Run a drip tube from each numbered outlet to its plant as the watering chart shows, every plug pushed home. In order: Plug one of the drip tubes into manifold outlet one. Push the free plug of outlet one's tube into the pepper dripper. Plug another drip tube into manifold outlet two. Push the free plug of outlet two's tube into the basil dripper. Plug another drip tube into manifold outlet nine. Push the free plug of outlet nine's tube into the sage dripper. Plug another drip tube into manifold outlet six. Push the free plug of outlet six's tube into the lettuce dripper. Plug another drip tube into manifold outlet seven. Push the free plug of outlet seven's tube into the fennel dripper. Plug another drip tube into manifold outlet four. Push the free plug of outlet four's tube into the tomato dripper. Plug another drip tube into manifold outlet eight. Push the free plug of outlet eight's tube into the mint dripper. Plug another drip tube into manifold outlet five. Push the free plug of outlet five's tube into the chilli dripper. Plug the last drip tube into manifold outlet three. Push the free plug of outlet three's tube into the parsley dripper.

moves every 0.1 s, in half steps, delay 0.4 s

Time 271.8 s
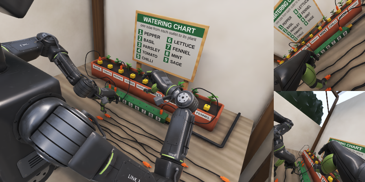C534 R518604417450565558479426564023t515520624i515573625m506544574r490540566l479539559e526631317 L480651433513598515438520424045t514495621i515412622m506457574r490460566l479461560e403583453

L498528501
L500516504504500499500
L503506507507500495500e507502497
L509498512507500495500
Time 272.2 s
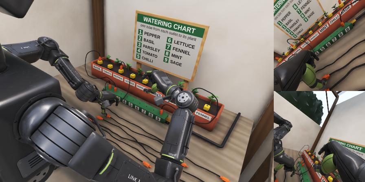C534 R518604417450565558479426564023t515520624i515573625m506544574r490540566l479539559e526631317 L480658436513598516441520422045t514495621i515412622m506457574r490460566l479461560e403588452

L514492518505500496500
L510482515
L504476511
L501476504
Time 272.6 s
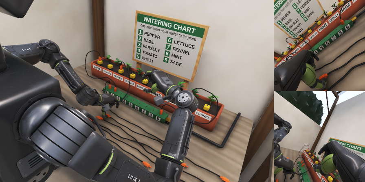C534 R518604417450565558479426564023t515520624i515573625m506544574r490540566l479539559e526631317 L481660438515597520442525423045t514495621i515412622m506457574r490460566l479461560e404589452

L498482501
L497488499
hold
hold
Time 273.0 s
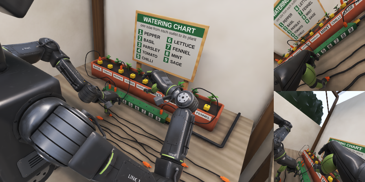C534 R518604417450565558479426564023t515520624i515573625m506544574r490540566l479539559e526631317 L483657440516597520442526423045t514495621i515412622m506457574r490460566l479461560e404587452

hold
R499498498 L490480491493500505500t501494495i501510487
L483462483485500510500t502488486i501512485e490462508
L475448475478500515500t502488487i501509489
L474450472477500518500t500497497i500499502m500500499r500500499l500500499
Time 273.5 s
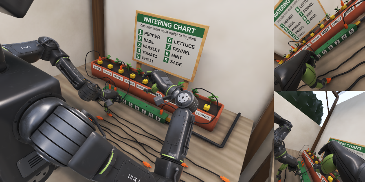C534 R518604417450565558479426564023t515520624i515573625m506544574r490540566l479539559e526631317 L483655440516597520442526423045t514495621i515412622m506457574r490460566l479461560e403586452

L478480476481500516500t500500497i500501499m500500501r501500500l500501500
L485516484487500511500i499497502m500500501l500501500
L493542492493500505500t500496495i499500501m500500499r500500499l500500499
L497550497t500495497i500500502m500500497r500500497l501500497
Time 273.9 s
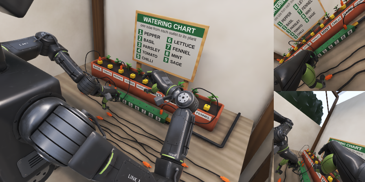C534 R518604417450564558479426564023t515520624i515573625m506544574r490540566l479539559e526631316 L479647436508599508440511421027t516483609i516424609m506457574r490460566l479461560e401578454

L497536499t500500499i500500498m500500499r499500500l500499500e504516499
L497518499t500499500i501503496m500500499r500499500l500499500
Lt500501500i500501496m500500502r500500502l500500502
L497500499i500498500r500500501
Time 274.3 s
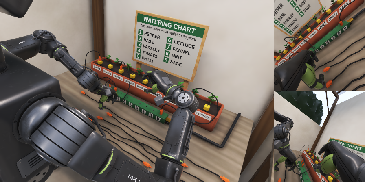C534 R518605417450565558479426564023t515520624i515573625m506544574r490540566l479539559e526631316 L477652433501600500440500420028t516482607i515421612m506457574r490460565l478461559e401582454

Lt500497499i500502498m499500500r500500499l501500500
Lt500501500i500501499m500500501r500500501l500500501
hold
Lr500500501l500500501
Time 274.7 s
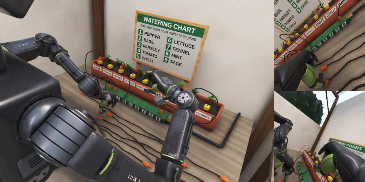C534 R518604417450565558479426564023t515520624i515573625m506544574r490540566l479539559e526631316 L477656433501600500440501420026t516481606i516423608m506457574r490460566l479461559e401583453

L498500501t501496500i501505500
L498508505t501496500
L495520510500502500500
R497498499 L494528513500504500500t500498500i500505500
L494532513500504500500i500505500
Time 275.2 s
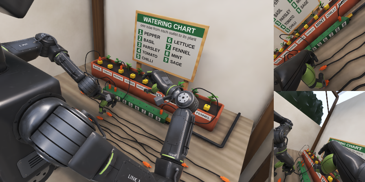C534 R518604417450565558479426564023t515520624i515573625m506544574r490540566l479539559e526631317 L477656433501600500440501420026t516482606i516425607m506457575r490460566l479461560e401583453

L497532510500504500500t500499500
L498528505500504500500t500497500i500505500
L498522501500504500500t501496500i501505500
L497514499t501496500
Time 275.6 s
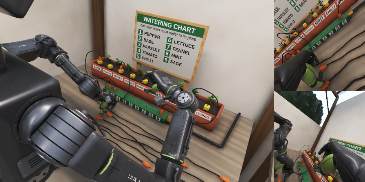C534 R518604417450565558479426564023t515520624i515573625m506544574r490540566l479539559e526631316 L476661435500600500438500421018t517477606i517431607m506457575r490460566l479461560e400586453

L497510497t501496500i501505500
Lt500496500i500505500
hold
Lt500496500i500505500
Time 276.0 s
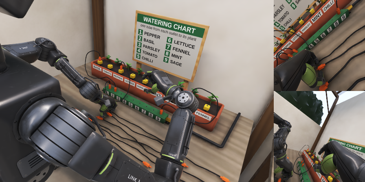C534 R518604417450565558479426564023t515520624i515573625m506544574r490540566l479539559e526631316 L476667436500600500436500423012t517474606i518437608m506457575r490460566l479461560e399589453

Lt500496500i501505500
hold
Lt500499499i500502499m500500499
Lt501496497i501506497m500500497r500500498l500500498
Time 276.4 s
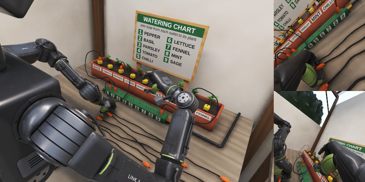C534 R518604417450565558479426564023t515520624i515573625m506544574r490540566l479539559e526631316 L476667436501600500436501423006t517470606i518440608m506457575r490460566l479461560e399589453

Lt501492496i502508495r500500497l501500497
Li502509496m500500497
L497500497m500500497r500500497l501499497
L497494497m500500497r500500497
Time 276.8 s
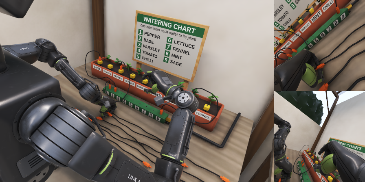C534 R518604417450565558479426564023t515520624i515573625m506544574r490540566l479539559e526631316 L476667436501600500436501423004t517468607i518441608m506457574r490460566l479461560e399589453

L497486497497502499500m500500497l500500498e499484503
L499472498495506498500t501493497i501508496m500500497r500500497l500500498
L500458500492510495500
L500446500484516491500m500500497r500500497l500499498
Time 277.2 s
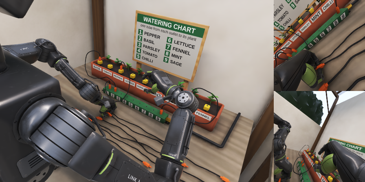C534 R518604417450565558479426564023t515520624i515573625m506544574r490540566l479539559e526631316 L476667436500600500436501423002t518467606i519443608m506457570r490460563l479460556e399589453

L502438499479522489500
L504432499476526488500m500500497r500499498l500499498
L506432498476528488500e455452507
Re501500502 L509432496475526486500e465454503
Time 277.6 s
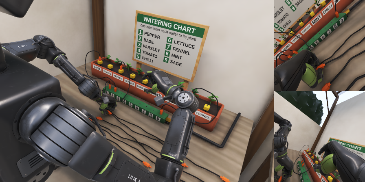C534 R518605417450564558479426564023t515520624i515573625m506544574r490540566l479539559e526631316 L476661436503600495432498427001t518466606i519443608m506456567r490460560l479460554e394583455

L513436495475526486500m500499499r499499499l500499499
R494498502 L519438493475526486500
R486498508 L522438491474526489500
R466498518 L522438489474526489500r500499499
